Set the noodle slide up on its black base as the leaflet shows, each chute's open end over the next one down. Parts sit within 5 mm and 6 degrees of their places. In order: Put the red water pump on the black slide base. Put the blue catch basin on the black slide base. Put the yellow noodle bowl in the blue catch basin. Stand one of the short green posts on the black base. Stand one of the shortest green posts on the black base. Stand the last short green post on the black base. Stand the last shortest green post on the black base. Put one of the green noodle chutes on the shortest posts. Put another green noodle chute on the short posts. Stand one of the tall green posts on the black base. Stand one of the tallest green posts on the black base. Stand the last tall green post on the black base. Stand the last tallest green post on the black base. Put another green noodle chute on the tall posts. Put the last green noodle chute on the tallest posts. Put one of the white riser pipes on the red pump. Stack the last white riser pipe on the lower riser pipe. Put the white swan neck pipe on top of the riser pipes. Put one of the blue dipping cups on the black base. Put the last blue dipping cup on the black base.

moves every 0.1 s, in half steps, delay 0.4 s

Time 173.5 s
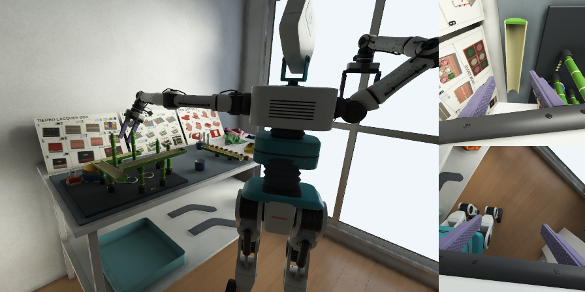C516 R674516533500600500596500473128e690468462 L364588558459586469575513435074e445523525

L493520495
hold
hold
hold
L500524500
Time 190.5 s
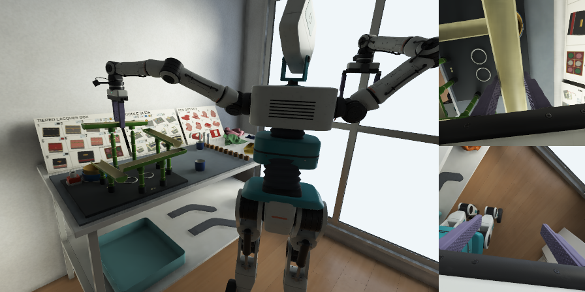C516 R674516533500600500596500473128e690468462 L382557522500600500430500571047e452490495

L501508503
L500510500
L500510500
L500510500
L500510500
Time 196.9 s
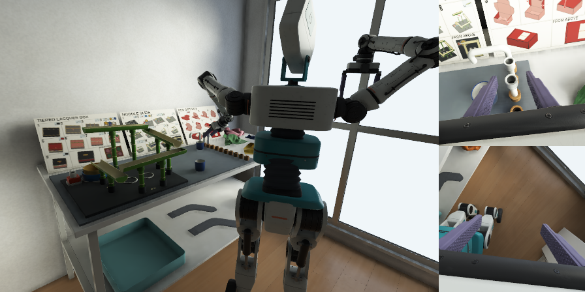C516 R674516533500600500596500473128e690468462 L484597649447564555572500570062e484499575

hold
hold
hold
hold
hold
hold
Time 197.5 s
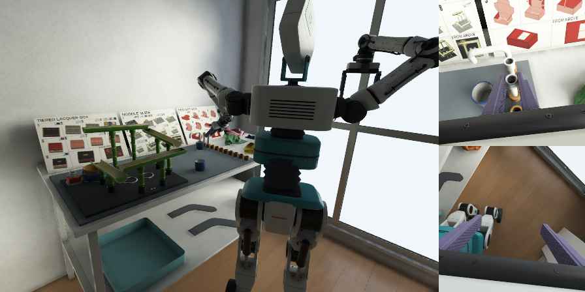C516 R674516533500600500596500473128e690468462 L484596649447564555572500570024e484499575

L500478500
L498454499
L493440491
L482434480500498500500
L462436460
L446442440500496500500
L436450428499494502500e429486417
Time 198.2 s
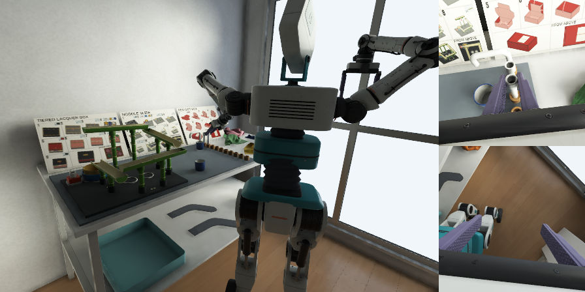C516 R674516533500600500596500473128e690468462 L484590649447564555572500570023e481494571

L432456426499494502500e433496412
L436460428e446488408
L438462429499496502500e472464412
L436460428499494502500e490450410
L432458426499494502500e502446402
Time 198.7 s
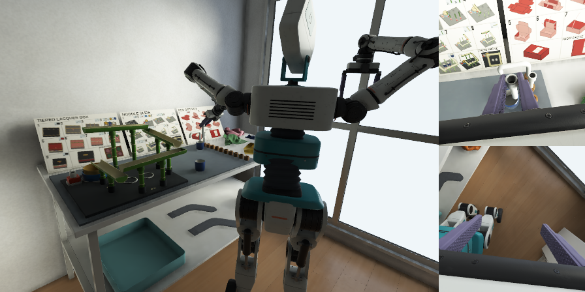C516 R673516533500600500596500473128e690468462 L471574635446564554570500571023e463489549

L429458423499494502500e505452393
L428458421
L430458421499494502500e512474387
L432456422e503502381
L431458424500494500500e502522379
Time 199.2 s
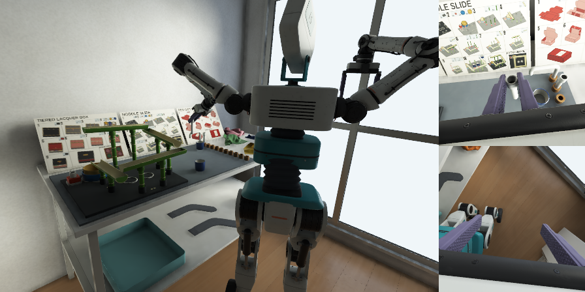C516 R674517533500600500596500473128e690469462 L454563615444564553568499573023e459478522

L431458424e508536381
L433458425498496499500e509548388
L433458425497494501500e510560397
L434460427e499594408
L439462431499496502500e487630424
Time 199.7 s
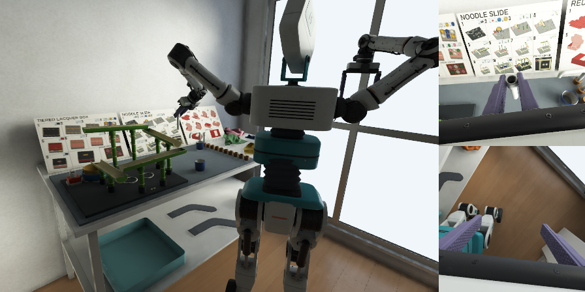C516 R673516533500600500596500473128e690468462 L434551593442564551565499576023e461479488

L439462431500496500500e484648447
L435462430500496500500e489640474
L434460427499496502500e494614489
L432460422499496502500e501588498
L430464419499494502500e500568504
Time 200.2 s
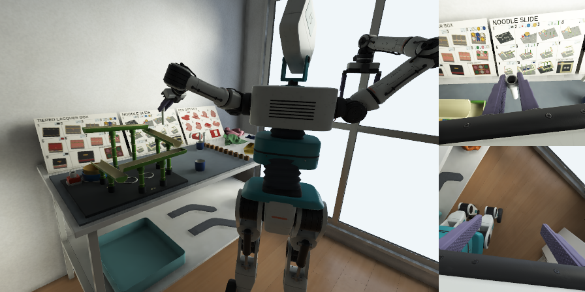C516 R674516533500600500596500473128e690468462 L417540573440564549563499578023e460509464

L429476419e502554507
L428482421499494502500e501544509
L427484418e495542519
L427488418499494502500e488544530
L429490419e482536540
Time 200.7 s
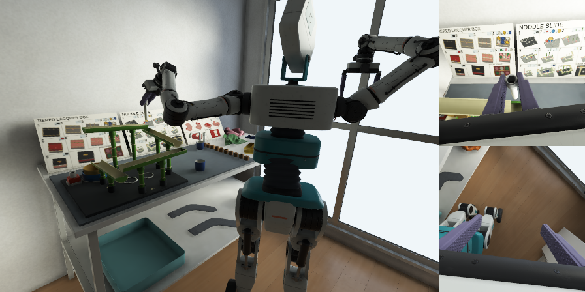C516 R674517533500600500596500473128e690468462 L398531551439564547560499580023e460533463

L427488418499494502500e480522541
L427488418e481504533
L429488419497494501500e482486523
L429488419497494501500e486466508
L427488418499494502500e490454498
